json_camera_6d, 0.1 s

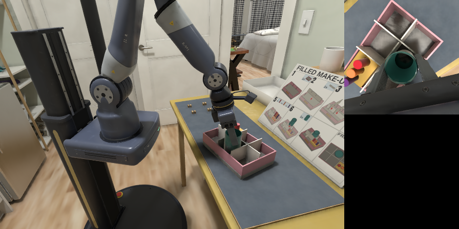R 210 74 645, 37 84 40, -17 48 -86, 55. Base. Camera 1278, -7 -88 -48
{"arm": {"position": [0.210, 0.074, 0.645], "rotation": [0.914, -0.252, -0.317, -0.166, 0.481, -0.861], "gripper": 0.055}, "base": [0.000, 0.000, 0.000]}

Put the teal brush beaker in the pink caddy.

{"arm": {"position": [0.210, 0.079, 0.649], "rotation": [0.914, -0.253, -0.318, -0.166, 0.482, -0.861], "gripper": 0.045}, "base": [0.000, 0.000, 0.000]}
